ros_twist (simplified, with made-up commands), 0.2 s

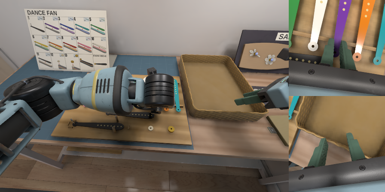R 489 -310 121, 42 29 -86, 56 -83 -1, 39. L 513 -20 37, 49 0 -87, -1 -100 0, 13. Base. Camera 215 5 432, 65 4 -76, 6 -100 0

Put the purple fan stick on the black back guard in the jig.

right_twist: {linear: {x: 0.000, y: 0.000, z: 0.000}, angular: {x: 0.00, y: 0.00, z: 0.00}}
right_gripper: {position: 0.040}
left_twist: {linear: {x: -0.006, y: 0.021, z: 0.119}, angular: {x: 0.01, y: 0.01, z: -0.12}}
left_gripper: {position: 0.010}
cmd_vel: {linear: {x: 0.000, y: 0.000}, angular: {z: 0.00}}
